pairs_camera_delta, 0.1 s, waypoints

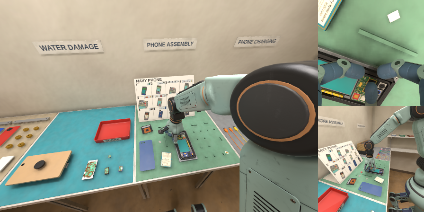R 85 186 630, 0 77 64, -3 -64 77, 21, tips 0 -18 133, 16 9 133, -16 9 133. Base. Camera 576, 0 -77 -64

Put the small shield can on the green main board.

position x=-62 y=+7 z=-6 rotation rx=-0.3 ry=-15.4 rz=-12.1 grip=+1 thumb thumb_x=+0 thumb_y=+0 thumb_z=+0 index index_x=+0 index_y=+0 index_z=+0 middle middle_x=+1 middle_y=-1 middle_z=+0 | base forward=+0 left=+0 turn_left=+0.0
